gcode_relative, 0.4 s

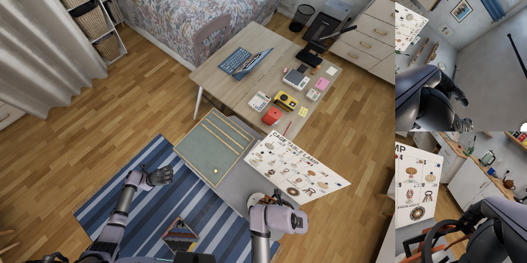R 153 -382 284, -3 -7 -100, -10 -99 7, 95, tips 15 -19 120, 25 91 125, 5 91 126, -14 85 122, -35 82 109. L 270 150 398, -9 -15 98, -44 89 10, 9, tips 15 -30 124, 22 -63 126, 5 -43 74, -11 -40 66, -27 -38 59. Base. Head 5 69. Camera 216 5 1006, 36 3 -93, 9 -100 0

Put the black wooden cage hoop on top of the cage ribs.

T1 G91 G1 X0.6 Y-0.3 Z-0.5 A0.0 B0.0 C0.0 S93.4
T1 M100 (thumb) 0.7 -11.7 -2.7
T1 M100 (index) 0.9 18.3 0.1
T1 M100 (middle) 0.0 12.5 1.0
T1 M100 (ring) 0.0 3.4 0.1
